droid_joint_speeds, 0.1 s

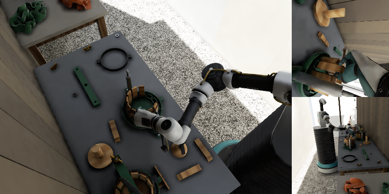R joints -9 59 98 1 -96 42, 289 -657 156, -56 -47 -68, 63 -77 1, 12, tips 15 28 124, 15 66 125, 6 45 63, -10 42 56, -22 42 51. Torso joints 348. Base. Camera 621 -375 1104, -38 -30 -87, -60 80 -1

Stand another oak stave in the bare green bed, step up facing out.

[0.04, -0.11, -0.08, -0.11, 0.06, -0.05, 1.00, 0.000, 0.000, 0.000, 0.000, 0.000, 0.000, 0.000, 0.000, 0.000, 0.000, 0.000, 0.000, 0.000, 0.000, 0.000, 0.000, 0.000, 0.000, 0.00]
